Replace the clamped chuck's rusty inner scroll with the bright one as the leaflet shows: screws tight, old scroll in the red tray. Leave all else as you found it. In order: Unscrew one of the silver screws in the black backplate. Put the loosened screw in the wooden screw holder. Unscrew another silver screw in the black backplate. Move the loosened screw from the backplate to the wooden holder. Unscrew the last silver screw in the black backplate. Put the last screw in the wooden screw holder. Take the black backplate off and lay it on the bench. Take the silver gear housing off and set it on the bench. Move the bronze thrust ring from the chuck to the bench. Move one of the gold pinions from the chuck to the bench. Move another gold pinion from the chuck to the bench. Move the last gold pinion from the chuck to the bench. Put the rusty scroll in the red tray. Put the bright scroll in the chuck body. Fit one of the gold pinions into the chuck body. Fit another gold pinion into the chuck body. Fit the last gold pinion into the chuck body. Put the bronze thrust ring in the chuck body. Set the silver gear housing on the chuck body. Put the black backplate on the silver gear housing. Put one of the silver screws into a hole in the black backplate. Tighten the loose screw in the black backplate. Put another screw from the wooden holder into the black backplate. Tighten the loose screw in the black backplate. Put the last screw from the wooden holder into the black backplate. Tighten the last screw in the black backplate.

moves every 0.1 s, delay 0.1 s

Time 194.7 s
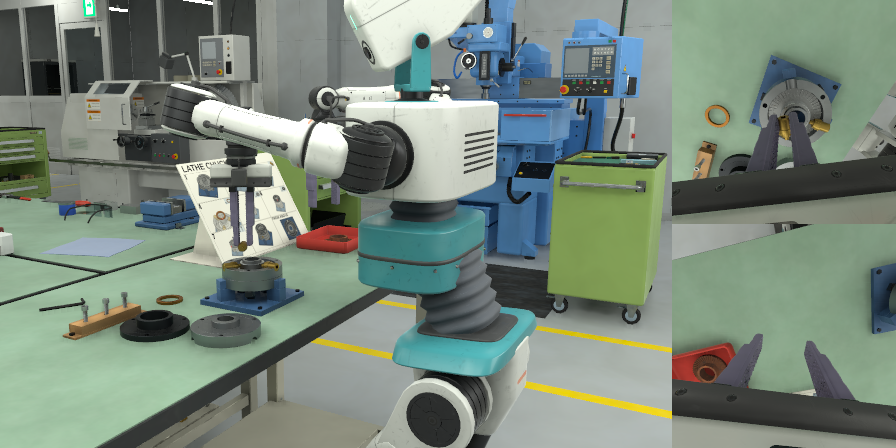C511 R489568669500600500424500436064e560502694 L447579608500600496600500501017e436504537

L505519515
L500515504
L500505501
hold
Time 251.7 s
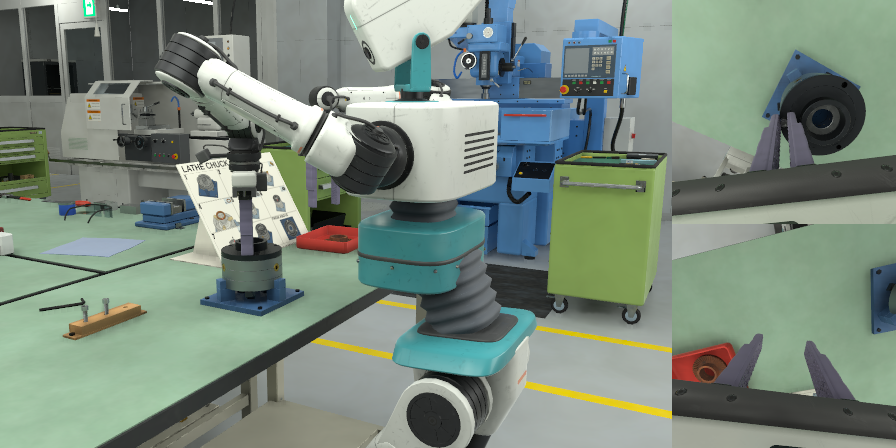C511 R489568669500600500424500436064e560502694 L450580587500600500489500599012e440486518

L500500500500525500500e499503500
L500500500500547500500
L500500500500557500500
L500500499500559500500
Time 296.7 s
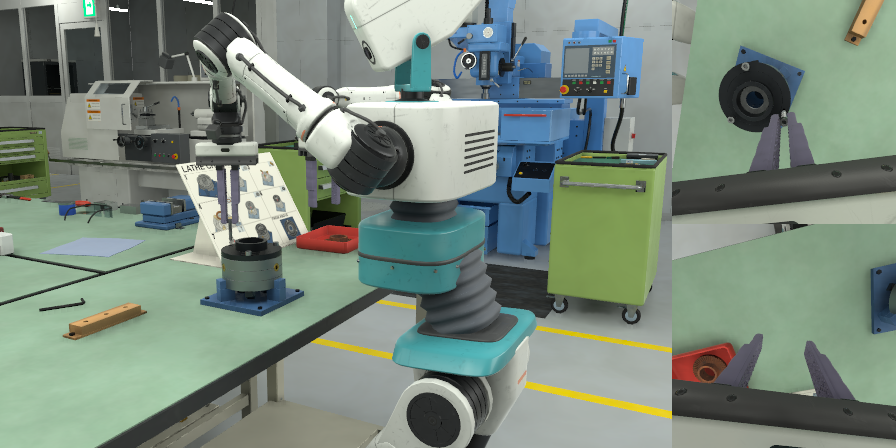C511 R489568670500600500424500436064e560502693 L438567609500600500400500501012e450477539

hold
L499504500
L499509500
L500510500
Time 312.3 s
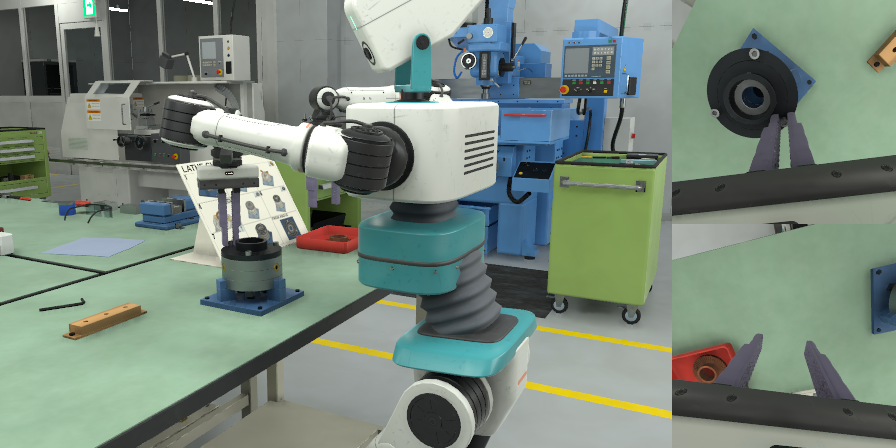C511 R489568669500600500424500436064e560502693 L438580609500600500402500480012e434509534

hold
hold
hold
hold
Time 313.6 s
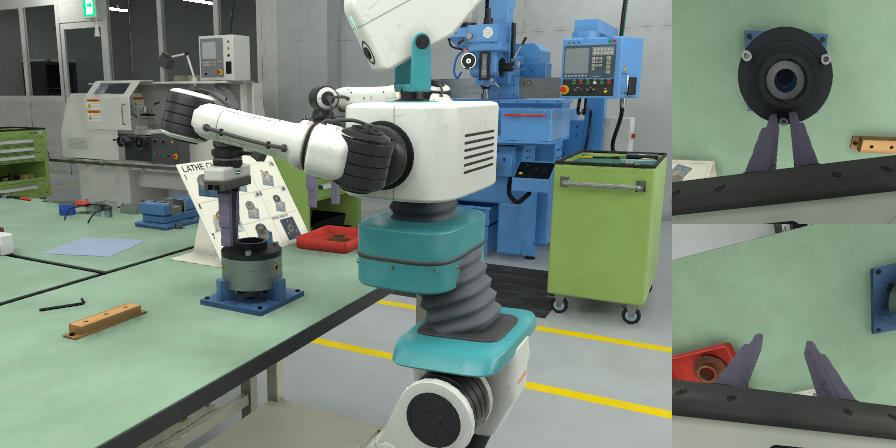C511 R489568669500600500424500436064e560502694 L438580609499600500479500402017e435506535

L500499500501441500500
L500500500500441500500e503491502
L500500500500441500500
L500500500500441500500
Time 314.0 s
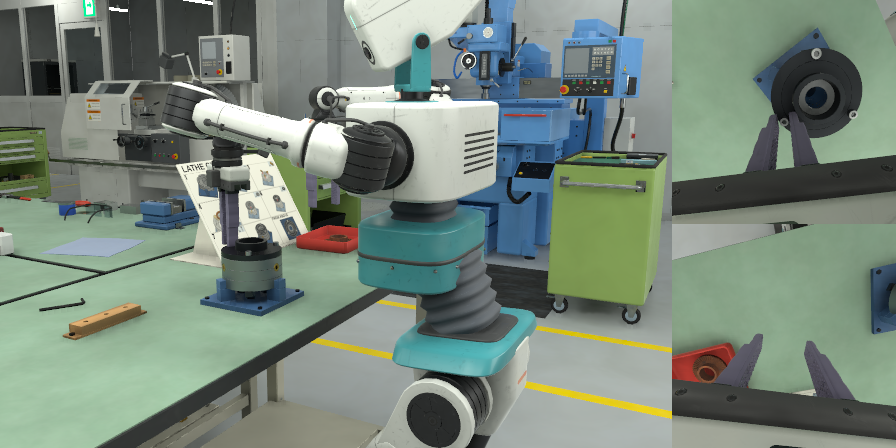C511 R489568669500600500424500436064e560502694 L438580609500600499563500423017e436503535

L500500500500441500500
L500500500500440500500e503491500
L501499500501440500500
L500500500500441500500
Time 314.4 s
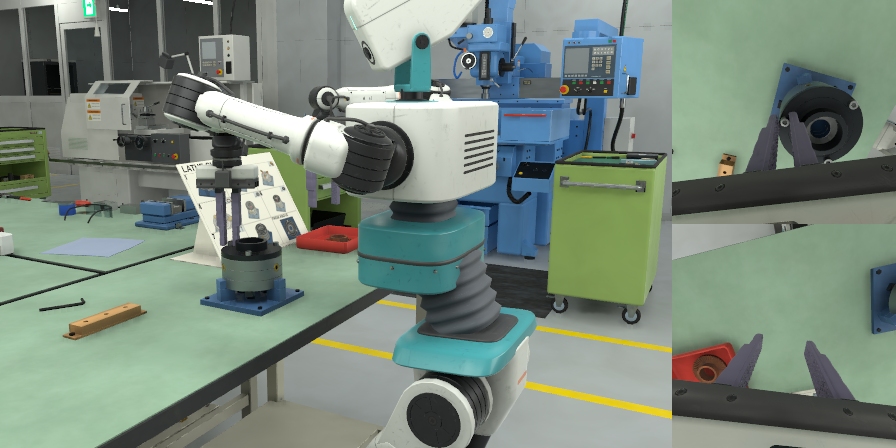C511 R489568669500600500423500436064e560502694 L438580609500600499600500501017e437500536

L499500500500441500500e505488502
L500500500500441500500
L500499500500441501500
L500500500500441501500
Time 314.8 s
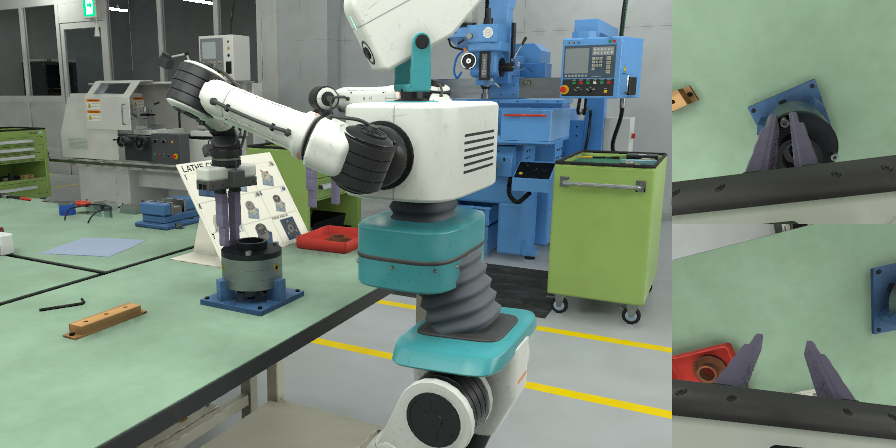C511 R489568670500600500423500436064e560502694 L438580609501600500552500585017e439494536

L500500500500441500500
L500500500500445500483
L500500500500465500500
hold
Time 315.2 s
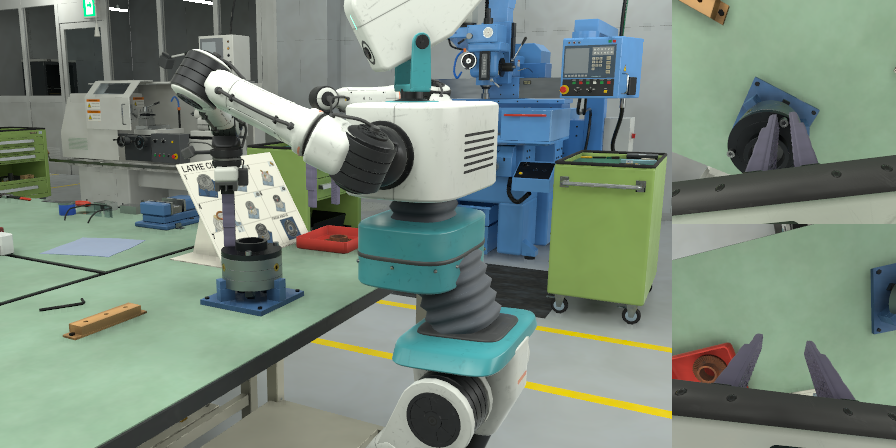C511 R489568669500600500424500436064e560502694 L438580609500600500479500598017e441491537

hold
L500500500500500500500
hold
L500500501500504500500
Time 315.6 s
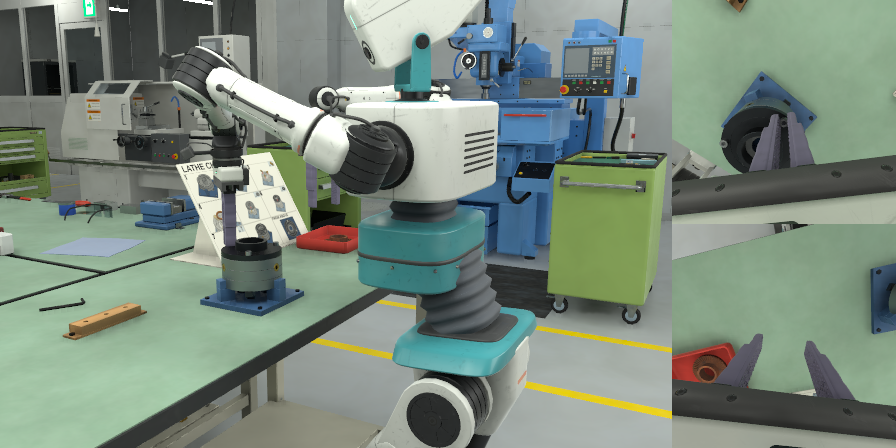C511 R489568669500600500424500436064e560502694 L438580609500600500468500595012e441490537

L500500501500525500500
L500500500500547500500e496507498
L500500500500557500500
L500500500500559500500
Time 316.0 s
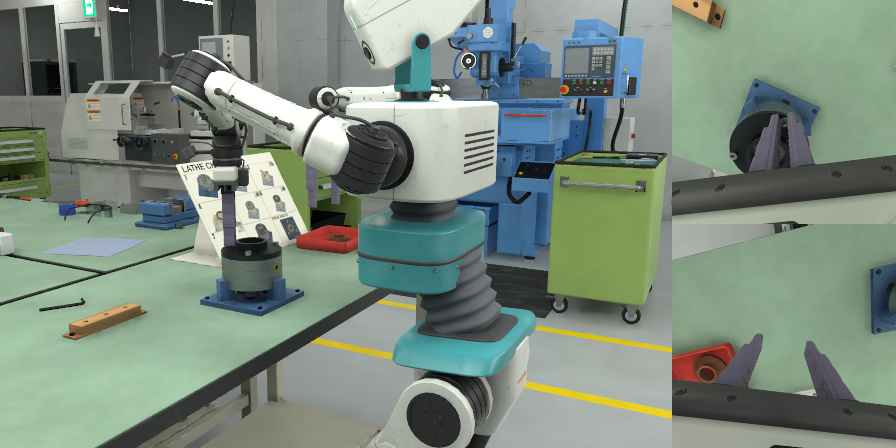C511 R488568669500600500424500436064e560502694 L438580609500600500505500600012e440492537

L500500500500559499500
L500500500500559499500
L500500500500560500500
L500500499500560500500e497507498
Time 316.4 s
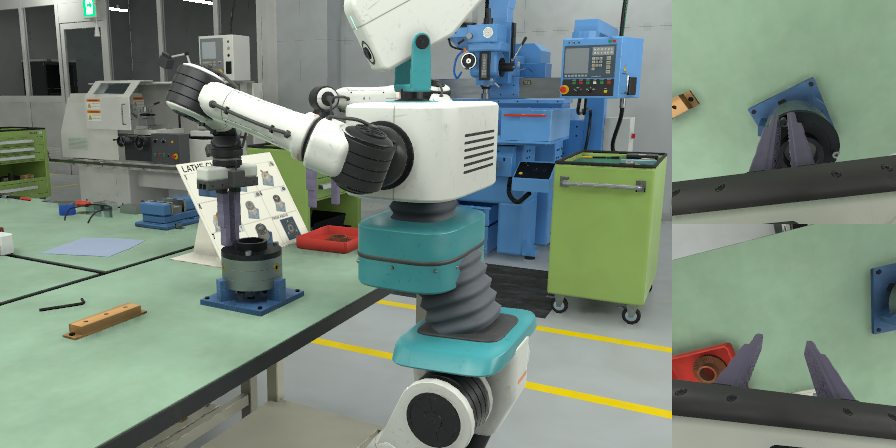C511 R489568670500600500423500436064e560502694 L438580609500600500581500559012e438497536

L499500499500559500500
L499500499500559500500
L499500499500559500500
L499500499500559500500
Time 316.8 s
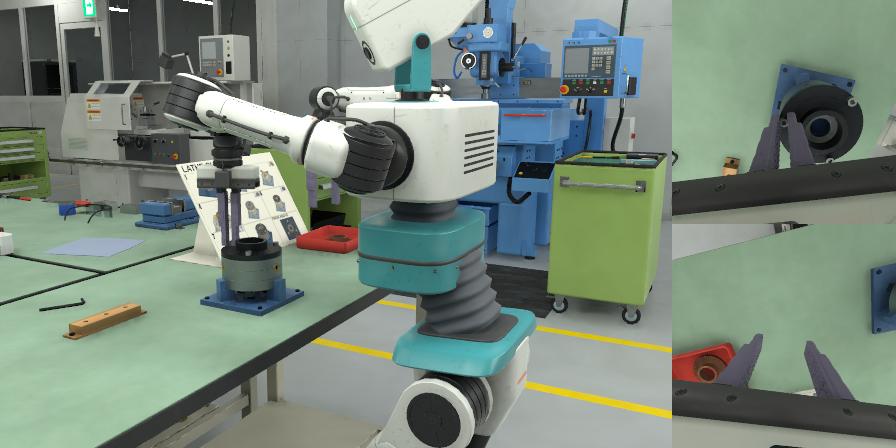C511 R489568670500600500423500436064e560502694 L438580609500600500596500473012e436501535

L499500499499559500500e499504500
L498500500499559500500
L498500500500559500500
L498500500500559500500
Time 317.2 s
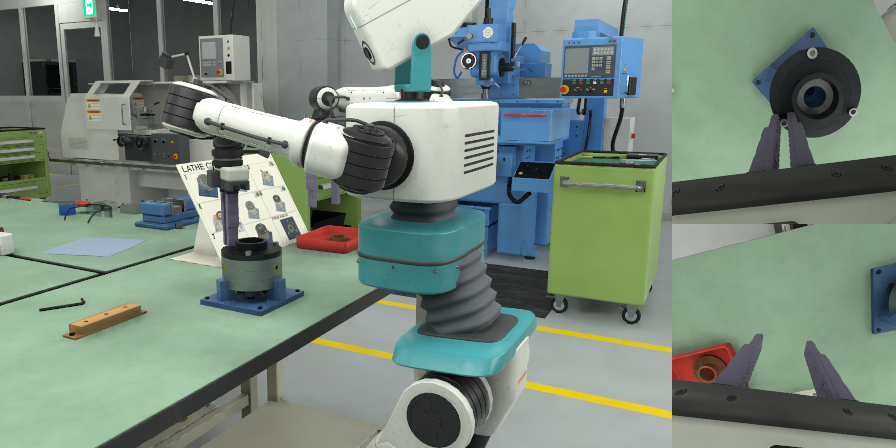C511 R489568669500600500423500436064e560502693 L438580609500600500539500408012e435504535

L498500500500559500500
L498500500500559500500
L498500500500559500500e499503499
L498500501501560501500
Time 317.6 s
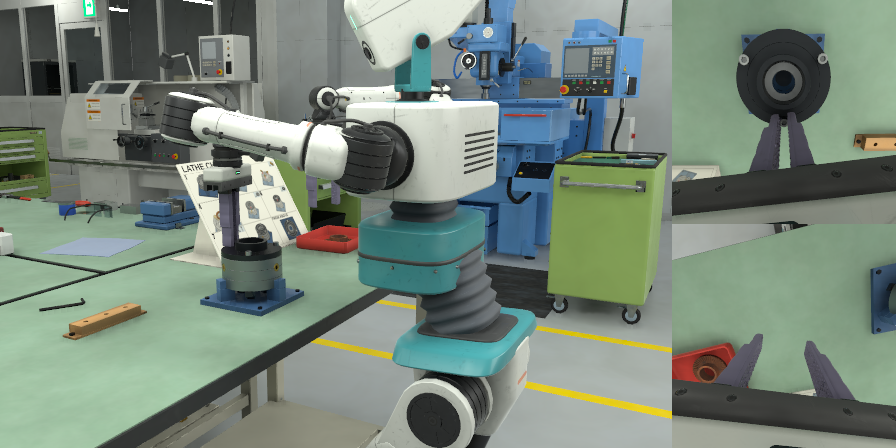C511 R489568669500600500424500436064e560502693 L438580609500600500453500412012e434508534

L498500501501560501500
L499500501500555500510
L499500501500534500505
hold
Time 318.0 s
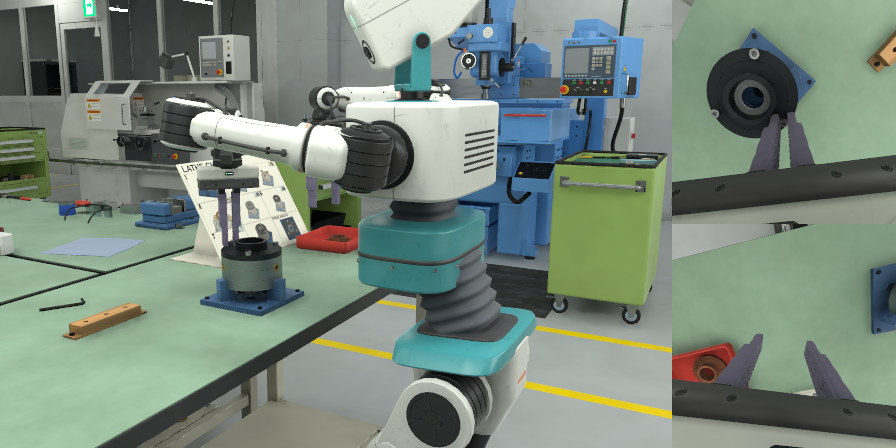C511 R489568669500600500424500436064e560502694 L438580609500600500402500480012e434510534

L499500501501502501500
hold
hold
hold
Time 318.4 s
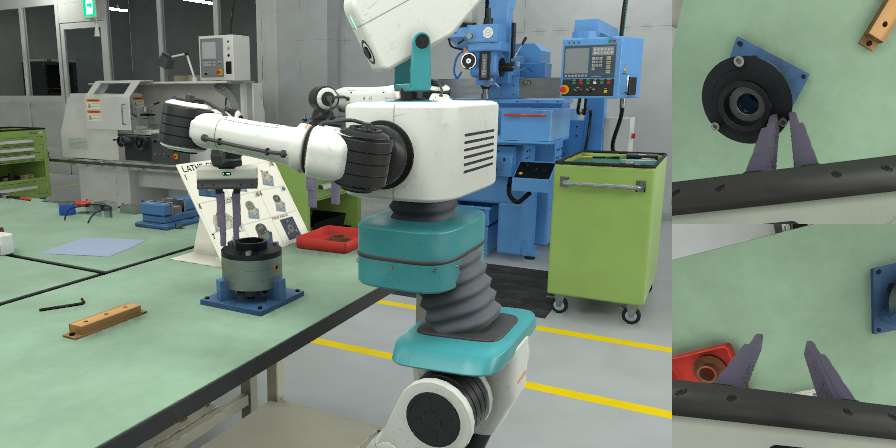C511 R489568670500600500424500436064e560502694 L438580609500600500400500491017e434510534

hold
L500500500500475500500
L500500500500450500500e502493502
L500500500500441500500
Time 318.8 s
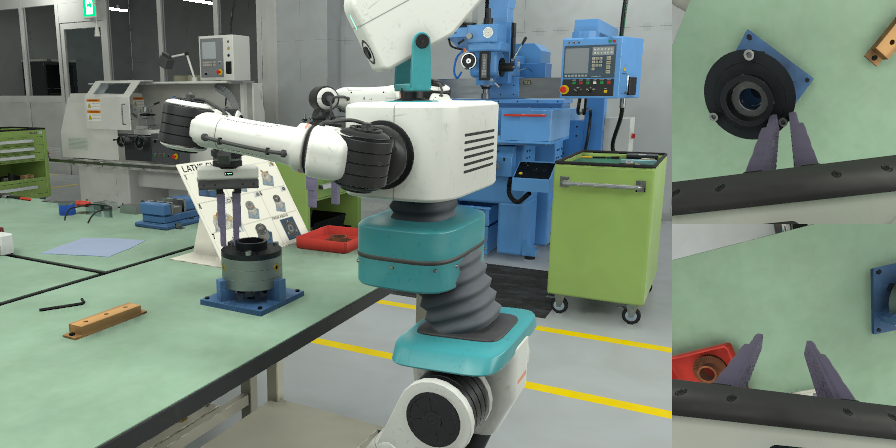C511 R489568669500600500423500436064e560502694 L438580609500600500406500466017e434510534

L500500500500441500500
L500500500500441500500
L500500500500440500500
L500500500501440500500e502491501
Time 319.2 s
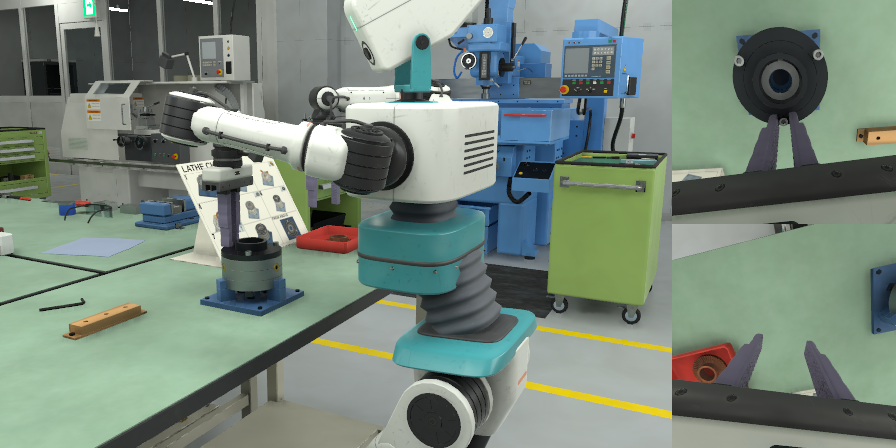C511 R489568669500600500424500436064e560502693 L438580609499600500468499405017e434507535

L500500500501441500500
L500499500500441500500
L500500500500441499500
L500500500500441500500
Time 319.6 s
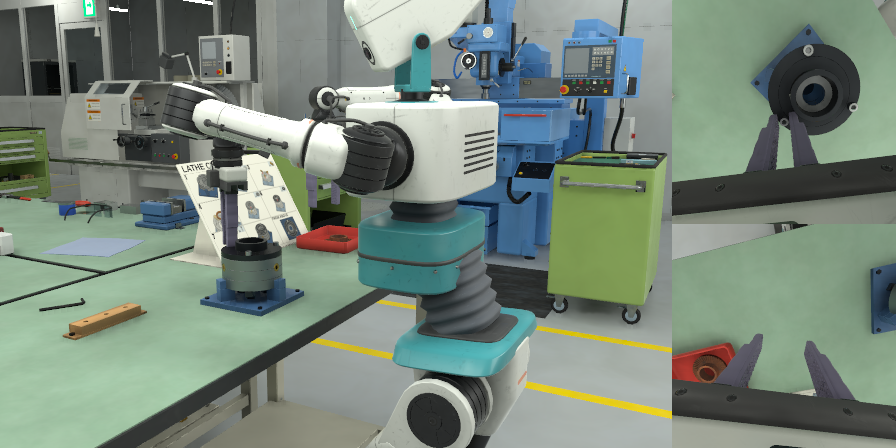C511 R489568669500600500424500436064e560502694 L438580609500600500554500416017e435504535

L500500500500440500500e503490501
L500500500500440500500
L500500500500441501500
L500500500500441501500
